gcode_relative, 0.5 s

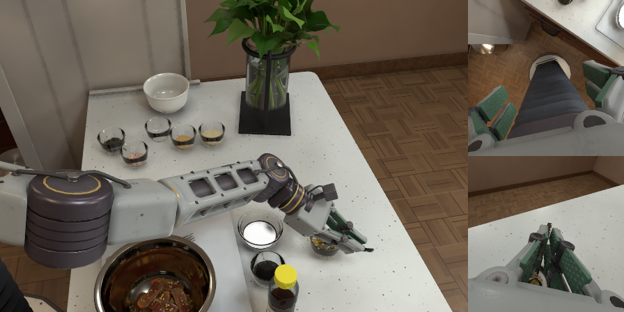R 573 -865 82, 24 -79 -56, -97 -15 -19, 6. L 349 -49 347, 0 0 -100, 0 -100 0, 112. Camera -20 -975 851, 60 41 -69, 56 -83 0

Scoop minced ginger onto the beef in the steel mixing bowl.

T1 G91 G1 X2.5 Y-9.0 Z13.4 A10.8 B9.8 C-4.2 S0.0
T2 G91 G1 X-0.3 Y-0.1 Z0.1
